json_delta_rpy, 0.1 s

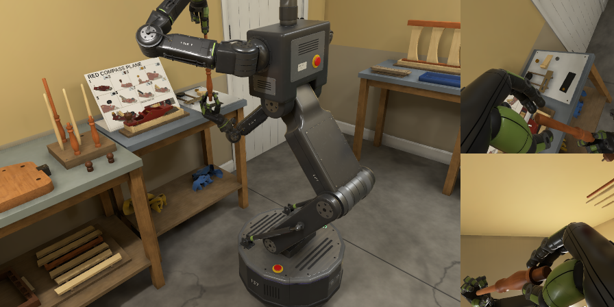R 397 91 930, -5 2 100, 82 58 3, 17, tips 14 26 124, 22 58 125, 5 57 125, -10 43 56, -22 41 51. L 384 90 1212, 0 0 -100, -76 64 0, 31, tips 15 -25 124, 23 -71 125, 6 -71 125, -10 -40 66, -21 -39 59. Base. Camera -789 1046 1443, 66 -58 -48, -69 -72 -7

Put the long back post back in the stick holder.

{"right": {"grip": 0.01, "thumb": {"thumb_x": -1.4, "thumb_y": 0.2, "thumb_z": -0.1}}, "left": {"position": {"x": 0.1, "y": 0.3, "z": -1.9}, "grip": 0.36}}
